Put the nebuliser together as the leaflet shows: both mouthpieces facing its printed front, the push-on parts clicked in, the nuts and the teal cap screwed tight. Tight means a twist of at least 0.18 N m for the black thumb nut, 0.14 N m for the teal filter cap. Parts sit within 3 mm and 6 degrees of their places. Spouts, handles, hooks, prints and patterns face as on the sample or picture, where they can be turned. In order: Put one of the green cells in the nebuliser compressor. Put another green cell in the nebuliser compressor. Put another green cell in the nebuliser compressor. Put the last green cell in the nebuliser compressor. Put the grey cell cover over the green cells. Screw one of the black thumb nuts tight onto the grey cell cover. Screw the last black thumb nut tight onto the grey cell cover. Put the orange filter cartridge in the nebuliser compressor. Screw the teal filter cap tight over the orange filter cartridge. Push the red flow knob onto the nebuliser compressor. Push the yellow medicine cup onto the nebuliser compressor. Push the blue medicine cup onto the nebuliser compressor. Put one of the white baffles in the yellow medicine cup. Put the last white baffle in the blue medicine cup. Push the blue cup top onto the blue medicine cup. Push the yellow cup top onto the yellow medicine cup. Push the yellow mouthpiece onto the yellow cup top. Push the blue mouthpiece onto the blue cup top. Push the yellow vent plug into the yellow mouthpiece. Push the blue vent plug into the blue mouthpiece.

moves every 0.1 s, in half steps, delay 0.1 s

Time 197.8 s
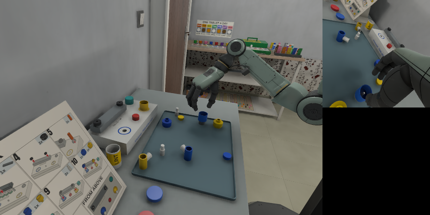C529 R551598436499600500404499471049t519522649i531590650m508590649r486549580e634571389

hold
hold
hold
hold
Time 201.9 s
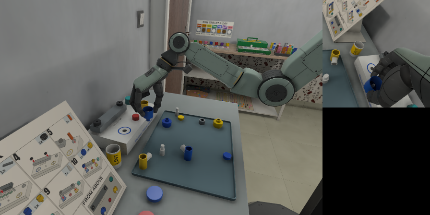C529 R486589407501600500407501464032t519529649i531580650m508580649r486551568e590554396

R415500463
R430508471
R457520482501498504500
R481530493
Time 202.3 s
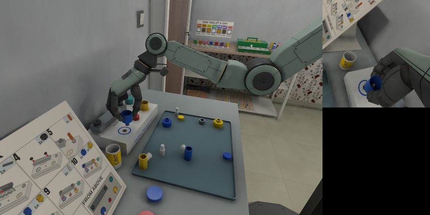C529 R471590401501600500407501463032t519529649i531580650m508580649r486551568e580547395

R495522497
R500508500
hold
hold
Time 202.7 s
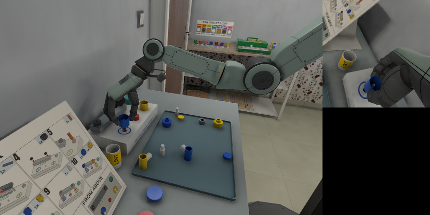C529 R470594400500600500407500463032t519529649i531580650m508580649r486551568e579547395

hold
hold
R499504498
R501508496
R501514497
